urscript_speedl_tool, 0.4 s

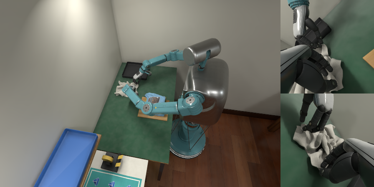R -87 1154 1051, -2 100 -1, -95 -2 -31, 0, tips 16 41 123, 21 56 125, 4 55 124. L -125 1156 912, 1 100 2, -17 2 -99, 20, tips 15 -29 124, 21 -64 125, 4 -64 125. Base. Camera 1195, -4 78 62, 100 5 0

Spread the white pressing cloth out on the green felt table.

speedl(in_tool([0.000, 0.000, 0.000, 0.00, 0.00, 0.00]), a=5) # right
rq_move(255) # right
set_thumb([0.000, 0.000, 0.000]) # right
set_index([0.000, 0.000, 0.000]) # right
set_middle([0.000, 0.000, 0.000]) # right
speedl(in_tool([0.001, -0.005, -0.001, 0.00, 0.00, 0.08]), a=5) # left
rq_move(179) # left
set_thumb([0.000, 0.013, 0.000]) # left
set_index([0.000, -0.013, 0.000]) # left
set_middle([0.000, -0.013, 0.000]) # left
set_base([0.000, 0.000, 0.000])
